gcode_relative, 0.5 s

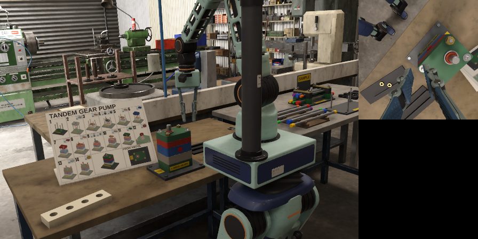R 388 6 231, -1 1 -100, 55 83 0, 24. Base. Camera -723 800 608, 80 -54 -27, -57 -82 -5

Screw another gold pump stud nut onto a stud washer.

G91 G1 X-16.2 Y-96.4 Z-51.8 A0.2 B-0.2 C34.3 S24.4
